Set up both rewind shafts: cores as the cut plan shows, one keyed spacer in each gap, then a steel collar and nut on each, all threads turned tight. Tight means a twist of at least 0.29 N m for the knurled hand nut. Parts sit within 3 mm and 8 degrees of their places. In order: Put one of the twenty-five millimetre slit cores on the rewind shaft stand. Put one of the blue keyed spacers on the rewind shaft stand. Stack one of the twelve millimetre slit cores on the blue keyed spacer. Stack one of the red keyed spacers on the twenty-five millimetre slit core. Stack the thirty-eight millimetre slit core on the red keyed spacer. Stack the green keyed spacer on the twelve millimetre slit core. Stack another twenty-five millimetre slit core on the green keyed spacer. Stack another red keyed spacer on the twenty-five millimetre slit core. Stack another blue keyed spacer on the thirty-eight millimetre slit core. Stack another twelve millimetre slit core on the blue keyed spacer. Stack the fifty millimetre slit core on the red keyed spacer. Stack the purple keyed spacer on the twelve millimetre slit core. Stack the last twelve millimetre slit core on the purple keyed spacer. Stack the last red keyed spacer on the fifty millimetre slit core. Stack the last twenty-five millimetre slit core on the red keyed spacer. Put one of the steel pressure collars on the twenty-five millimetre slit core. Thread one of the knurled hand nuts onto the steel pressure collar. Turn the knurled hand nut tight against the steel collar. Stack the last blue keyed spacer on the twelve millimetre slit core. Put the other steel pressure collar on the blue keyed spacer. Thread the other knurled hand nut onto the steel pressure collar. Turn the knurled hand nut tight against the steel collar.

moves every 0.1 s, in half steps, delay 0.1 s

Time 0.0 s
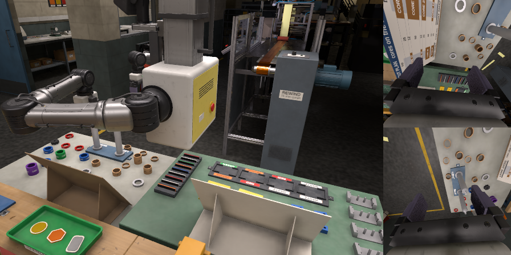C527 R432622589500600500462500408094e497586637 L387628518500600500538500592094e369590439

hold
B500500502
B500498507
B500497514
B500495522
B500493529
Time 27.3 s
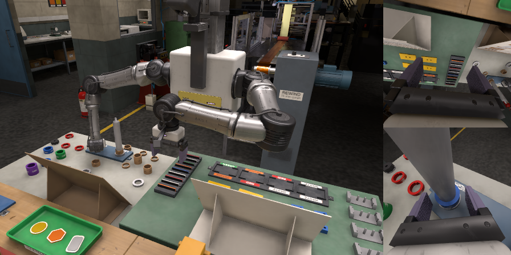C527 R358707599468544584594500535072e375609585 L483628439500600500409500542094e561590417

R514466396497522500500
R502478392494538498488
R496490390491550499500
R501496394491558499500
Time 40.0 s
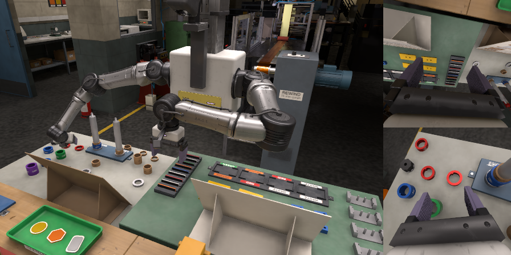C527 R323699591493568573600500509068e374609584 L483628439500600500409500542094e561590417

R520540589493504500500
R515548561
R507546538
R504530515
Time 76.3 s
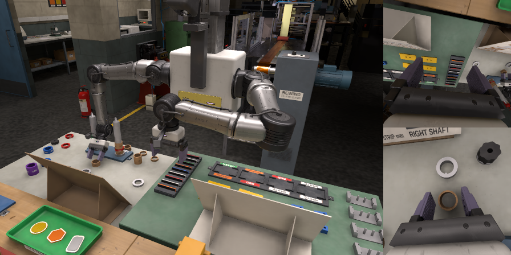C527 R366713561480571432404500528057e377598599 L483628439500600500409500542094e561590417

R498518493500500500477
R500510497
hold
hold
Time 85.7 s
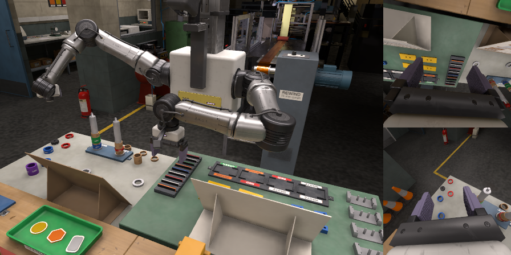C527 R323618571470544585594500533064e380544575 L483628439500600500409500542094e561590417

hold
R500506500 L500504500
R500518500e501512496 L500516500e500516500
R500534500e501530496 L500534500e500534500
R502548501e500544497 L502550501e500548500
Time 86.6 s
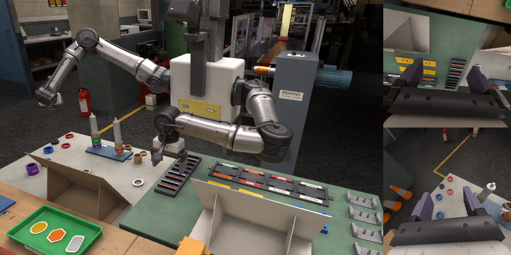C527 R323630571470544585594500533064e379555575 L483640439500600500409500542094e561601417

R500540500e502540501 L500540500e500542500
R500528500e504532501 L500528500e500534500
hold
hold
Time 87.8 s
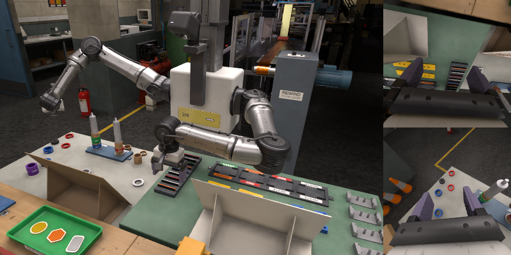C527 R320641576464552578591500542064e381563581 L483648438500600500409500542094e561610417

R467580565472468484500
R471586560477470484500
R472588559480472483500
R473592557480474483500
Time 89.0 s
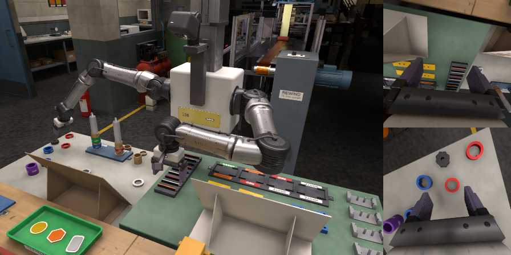C527 R303695610462589526556500583068e377595599 L483648439500600500409500542094e561610417

R486576519498494496500
R492554511498498499500
R495528506
hold
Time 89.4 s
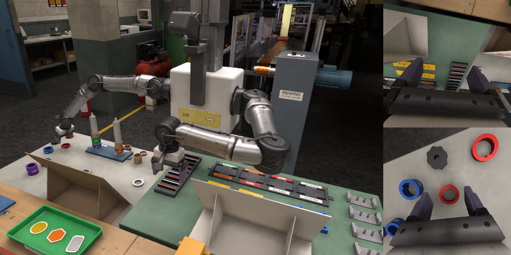C527 R300710615464591522552500585068e376613597 L483648438500600500409500542094e561610417

R499500502
hold
R500504500500500500497
R499514502
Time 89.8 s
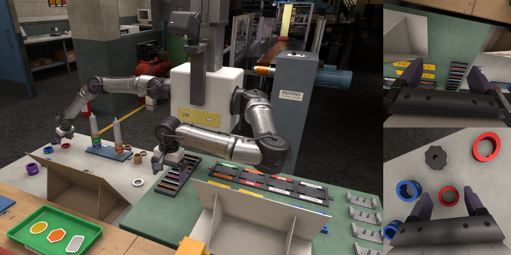C527 R300711615464591522552500585068e376614597 L483648439500600500409500542094e561610417

R499524502
R499530502
R497530500
R496524502
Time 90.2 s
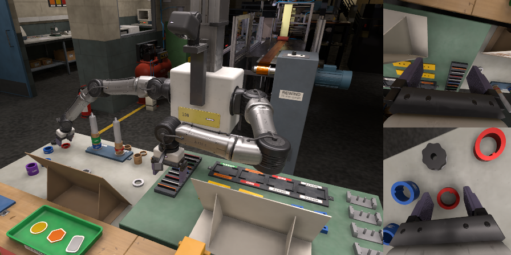C527 R300715615464591522552500585065e376619596 L483648439500600500409500542094e561610417

R499518502
R499510502
hold
hold
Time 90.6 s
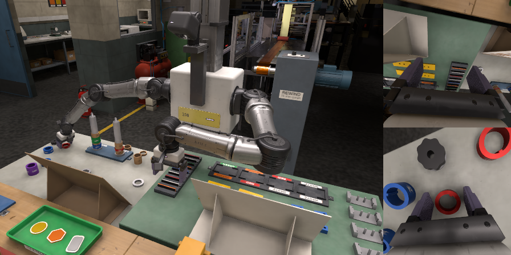C527 R299719616464591522552500585065e377624594 L483648439500600500409500542094e561610417

R500500500500500500477
hold
hold
hold
hold
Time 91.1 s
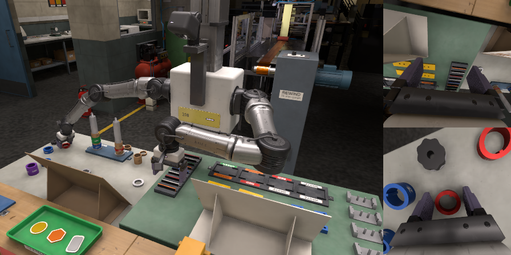C527 R299719616464591522552500585058e377624594 L483648439500600500409500542094e561610417

hold
R500490500
R500462500
R501430496
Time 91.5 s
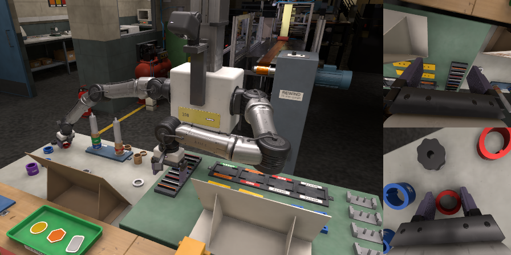C527 R299719616464591522552500585053e377624595 L483648439500600500409500542094e561610417

R502406484500506500500
R506396468500512500500
R511398451500516500500
R516402440500520497500
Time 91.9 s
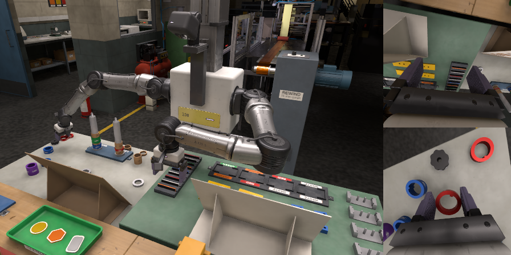C527 R300702613464590523555500583053e376605598 L483648439500600500409500542094e561610417

R517404436500522497500
R522404436500524500500
R530408438500528500500
R542410439498530499500
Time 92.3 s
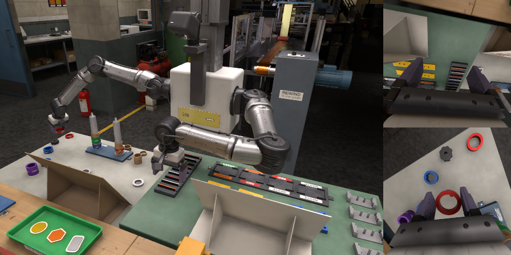C527 R304682600468590528567500574053e379587600 L483648439500600500409500542094e561610417

R556414447498532499500
R570420455498534499500
R585430465501538498500
R596440473501540498500
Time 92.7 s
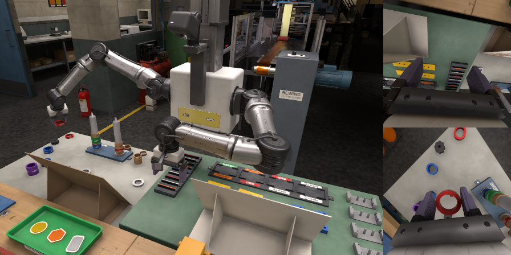C527 R314665590475591534581501558053e384571599 L483648439500600500409500542094e561610417

R604448487500540497500
R607454506498538499500
R605464532500536497500
R598474552500532497500
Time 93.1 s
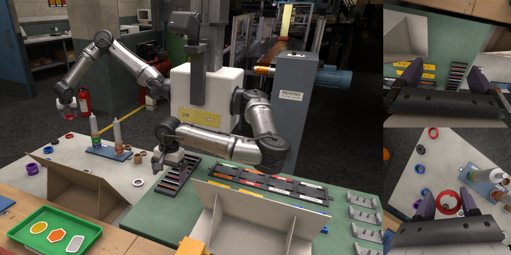C527 R335653587485591540594501534053e393556599 L483648438500600500409500542094e561610417

R584488571500526497500e553454516
R569500578500518500500
R552514565500512500500
R534518545500508500500
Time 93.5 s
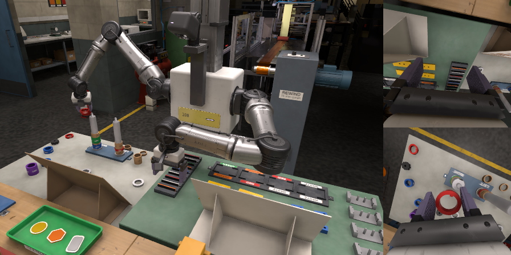C527 R352650600492591541599501517053e403546603 L483648439500600500409500542094e561610417

R516512522
hold
R500500500
hold
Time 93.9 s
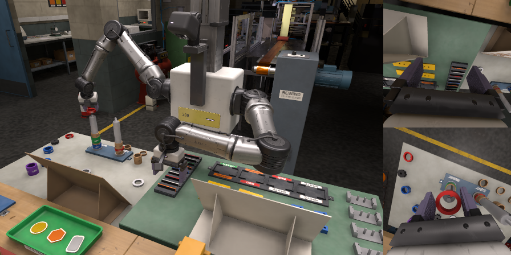C527 R356653606494591542599501513053e405546604 L483648439500600500409500542094e561610417

R500504500
R500516500
R499528502
R499532502
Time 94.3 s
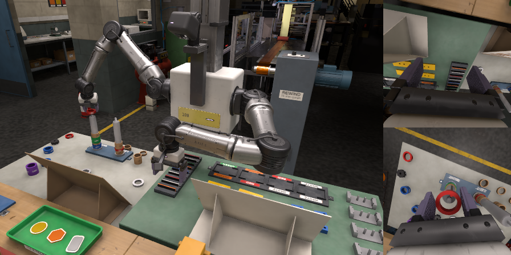C527 R356655606494591542599501513053e404546604 L483648439500600500409500542094e561610417

R502530501
R502524501500502500500
R501520498
R498516499
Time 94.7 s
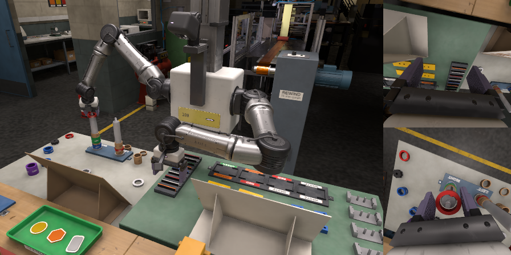C527 R356661606494591542599500513053e400550604 L483648439500600500409500542094e561610417

R500516500
R500516500
R500514500500500500508
R500508500
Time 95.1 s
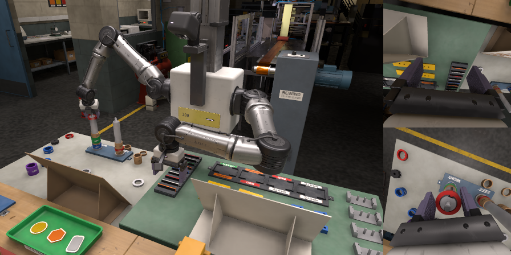C527 R356664606494591542599500512053e398552604 L483648439500600500409500542094e561610417

R500504500504500501500
R500498500519500501500
R500496500530500502500
R500496500536500504500
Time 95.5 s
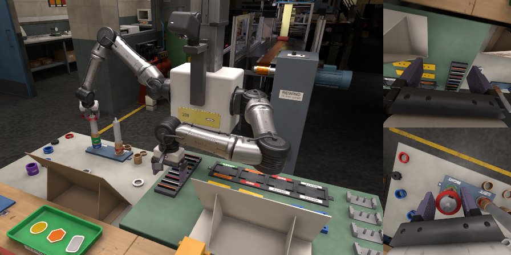C527 R356665606494587549599500513054e396553602 L483648439500600500409500542094e561610417

R500496500538500505500
R498496499538500505500
R498496499538500505500
R500496497536500504500
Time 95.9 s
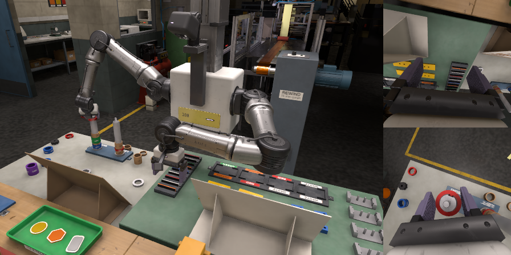C527 R356664606491570570599500513054e390556593 L483648438500600500409500542094e561610417

R501498498529500504500
R500500500506500499500
R499508502487500498490
R499522502484500498500
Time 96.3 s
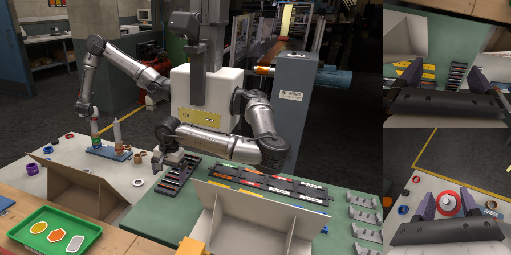C527 R356663605490561579599500513054e385560589 L483648438500600500409500542094e561610417

R500538500
R500550500
R500558500
R500560500
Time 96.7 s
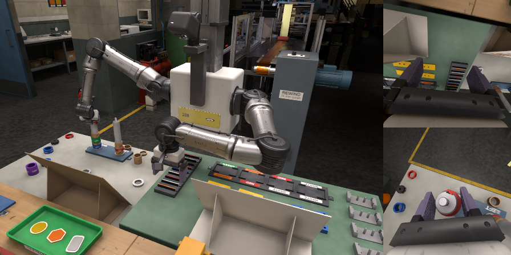C527 R356672606490565576599500513053e384564591 L483648439500600500409500542094e561610417

R500558500
R500552500
R500548500
R499538502
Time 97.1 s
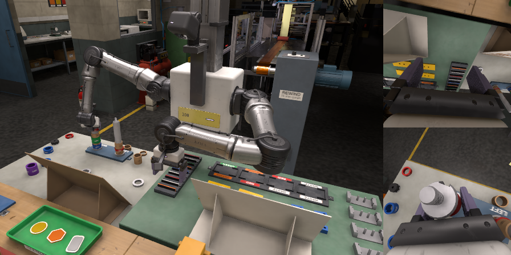C527 R356682605490564577599500513053e379575592 L483648438500600500409500542094e561610417

R499520502498500499519
hold
R499504502497500500500
hold
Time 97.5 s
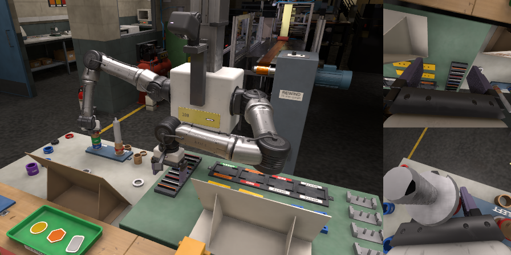C527 R356686605490564577599500513053e378580593 L483648439500600500409500542094e561610417

hold
hold
hold
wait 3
R504484478
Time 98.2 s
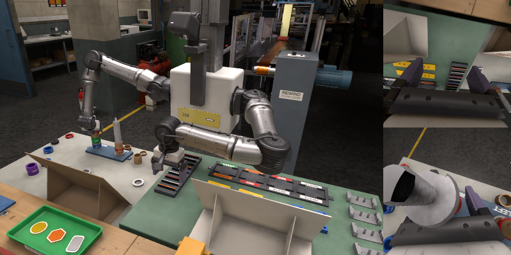C527 R356686605490564576599500513072e378580593 L483648438500600500409500542094e561610417

R508468449
R508454421
R508444414498500499500
R500428428493500500500
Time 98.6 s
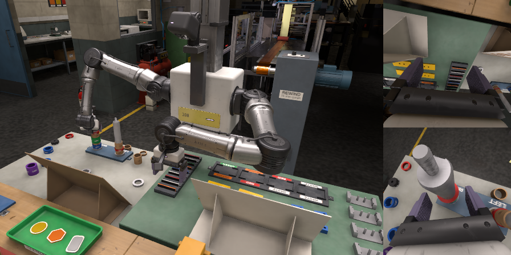C527 R358681596490565576599500513072e379577592 L483648439500600500409500542094e561610417

R489412447487500498500
R470408456480500497500
R454414451475500497500
R446422446475500497500
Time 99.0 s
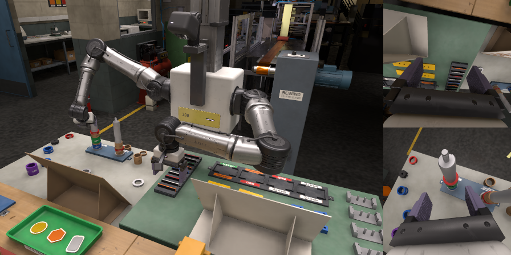C527 R356664584491571570599500513072e384565592 L483648439500600500409500542094e561610417

R442426443475500497500
R441428445475500497500
R444432447475500497500
R454448454478500496500
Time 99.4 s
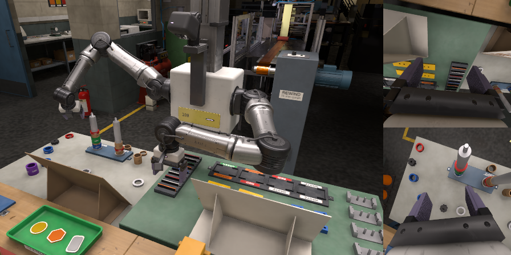C527 R344649572493583556599500513072e388560596 L483648439500600500409500542094e561610417

R464466464481500499500
R480484480
hold
R500500500500500500500
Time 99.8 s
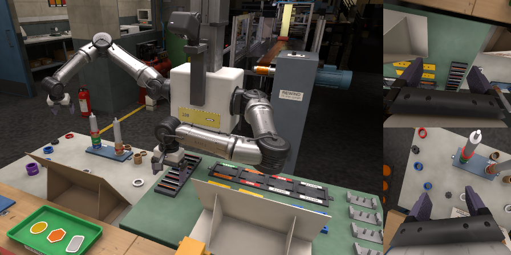C527 R337641565494589545599500513072e388561597 L483648439500600500409500542094e561610417

hold
R500500500
R496500499499498502500
R486500502498496506500
R471498506498490513500
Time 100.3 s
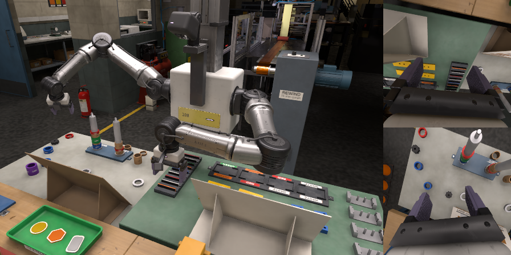C527 R336641565494589545599500513072e388561597 L483648439500600500409500542094e561610417

R455494507496484522500
R441488506496476529500
R428482507495470534500e511488508
R419474506496462539500e513486509
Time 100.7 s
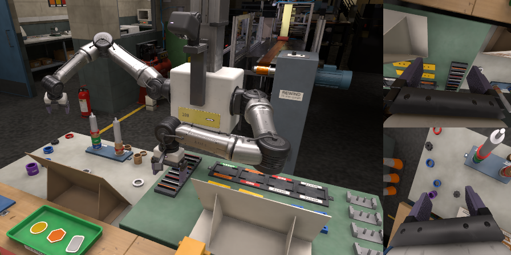C527 R328639566477588541596514524072e389561598 L483648439500600500409500542094e561610417

R414464502497456542500e516486512
R416456496498448543500e518488516
R420448491503442544500e519490519
R429442485507434542500e519490521
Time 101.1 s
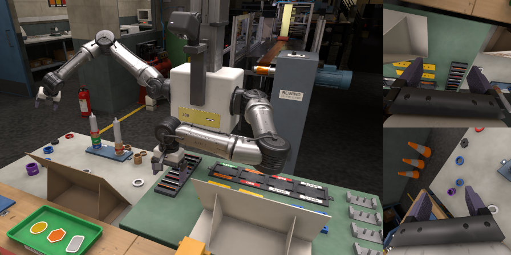C527 R311633566443578526577540549072e392558601 L483648439500600500409500542094e561610417

R443440480511428540500e522488521
R460446476517424535500e522490521
R477460474523424529500e519496521
R494474474527424524500e516500522
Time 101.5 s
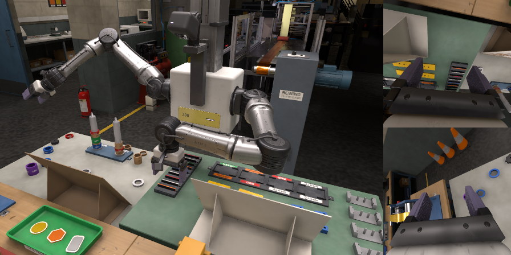C527 R299622562419558496532550580072e396556604 L483648439500600500409500542094e561610417

R506490478530424520500e515502521
R520506483533428512500
R527520490536432509500
R534528498536438504500
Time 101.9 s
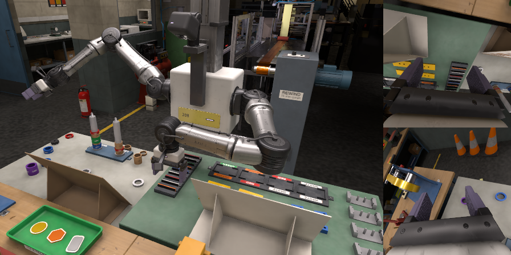C527 R300619558422551464479533592072e399556608 L483648439500600500409500542094e561610417

R536534504534444500500
R536534512533450499500e505502511
R535532516530458497500e505506514
R531530518525466496500
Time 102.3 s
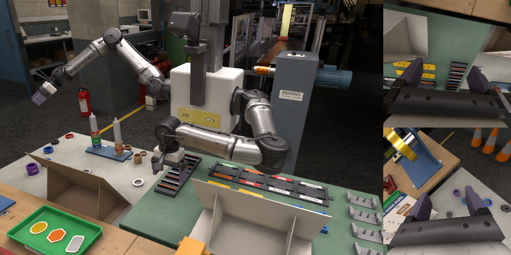C527 R307625558439560449442510581072e400556610 L483648438500600500409500542094e561610417

R525526516521474495500
R518518513515482496500
R511510508508490499500
R505504504503496500500
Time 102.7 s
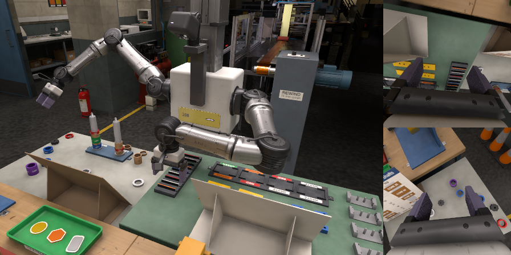C527 R312630561451570448427500569072e401557612 L483648439500600500409500542094e561610417

hold
hold
R484526501498500499496
R472554504
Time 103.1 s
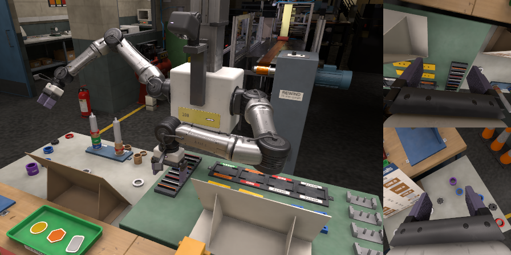C527 R313631562452571448426500567072e401557612 L483648439500600500409500542094e561610417

R468584504
R469598505
R472608504
R475608504
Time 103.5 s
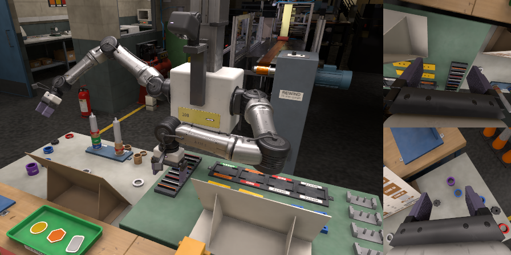C527 R307646563453571447426501567072e393569612 L483648439500600500409500542094e561610417

R476608502
R476610505
R476610505
R479610505
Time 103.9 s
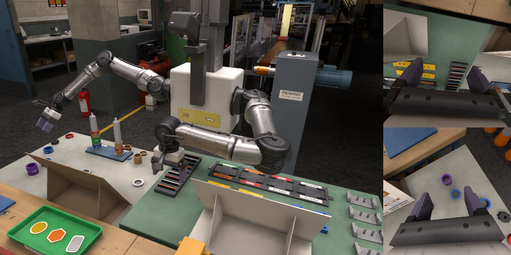C527 R302668563453571447426501567068e386588612 L483648439500600500409500542094e561610417

R480610503
R482610501
R482602497
R482588494
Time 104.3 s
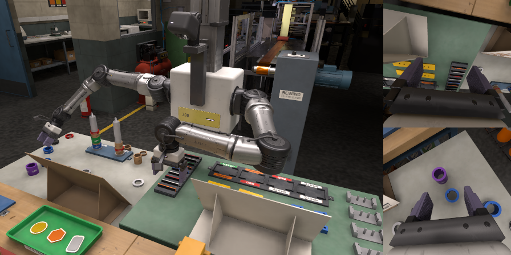C527 R298691564453571447426501567068e380606605 L483648439500600500409500542094e561610417

R485572494
R489556495
R496534499
hold
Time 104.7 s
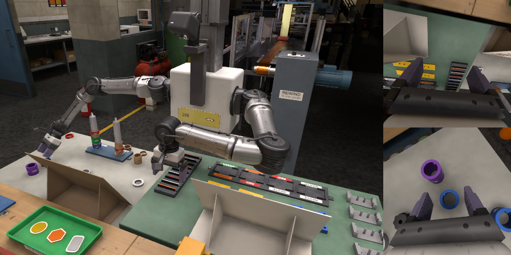C527 R295706562453570447426501567068e374616591 L483648438500600500409500542094e561610417

hold
hold
R498512496500502500497
R496524495500506500497
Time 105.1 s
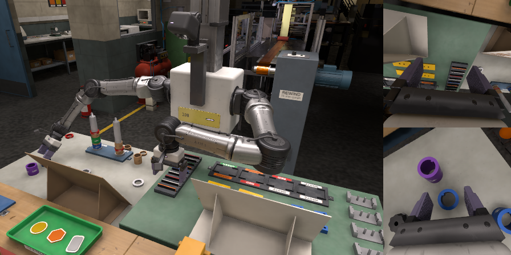C527 R294708563452571447426500567068e374617589 L483648439500600500409500542094e561610417

R496532495500508500500
R495530496500510500500e501528488
R497526498
R498520499501504498477
